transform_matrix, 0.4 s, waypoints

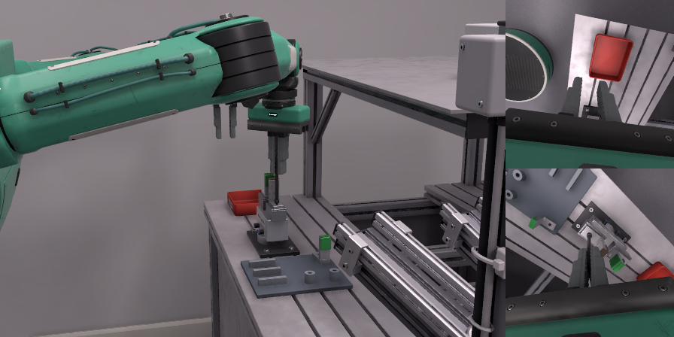R 619 79 173, -1 0 -100, -74 67 1, 5. L 575 370 189, 0 -1 -100, 100 -4 0, 22. Base. Camera 289 -1053 473, 23 94 -25, 97 -24 -1
right matrix: -0.670 -0.743 -0.010 0.619 -0.743 0.670 -0.002 0.079 0.009 0.006 -1.000 0.173; gripper: 0.005
left matrix: 0.043 0.999 0.003 0.575 0.999 -0.043 -0.009 0.370 -0.008 0.004 -1.000 0.189; gripper: 0.022
base: 0.000 0.000 0.000

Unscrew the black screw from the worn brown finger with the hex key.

right matrix: 0.246 -0.969 -0.014 0.615 -0.969 -0.246 -0.005 0.080 0.002 0.015 -1.000 0.172; gripper: 0.000
left matrix: 0.045 0.999 0.005 0.575 0.999 -0.045 -0.010 0.370 -0.009 0.005 -1.000 0.189
